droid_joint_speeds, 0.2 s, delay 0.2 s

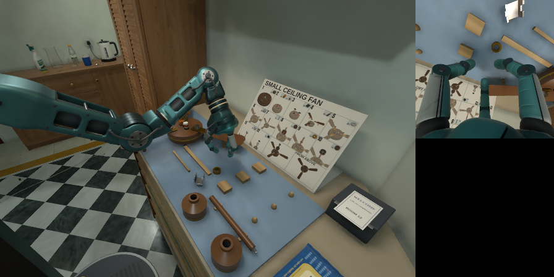R joints 1 45 75 -43 -109 -104, 613 -77 133, 11 -1 -99, 5 100 0, 42, tips 0 -30 153, 25 15 152, -25 15 152. Torso joints 698. Base. Camera 277 -506 566, 43 69 -58, 84 -54 -2

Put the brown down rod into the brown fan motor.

[0.50, -0.33, 0.29, 0.43, 0.51, -0.94, 0.71, 0.000, 0.000, 0.000, 0.000, 0.000, 0.000, 0.000, 0.000, 0.000, 0.000, 0.000, 0.000, 0.00]
